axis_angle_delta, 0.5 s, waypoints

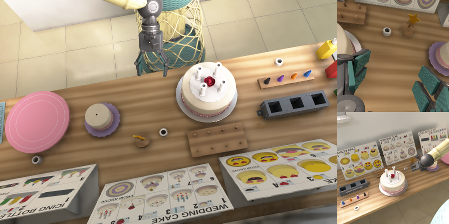R 604 -205 170, 59 -20 -78, -31 -95 0, 85. Base. Camera 1046 -216 915, -33 3 -94, 25 97 -6

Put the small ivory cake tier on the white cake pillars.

position: -2.8 -9.9 -5.8; rotation: -0.17 -0.29 -0.94 23.2; gripper: 10.9
base: 0.0 0.0 0.0
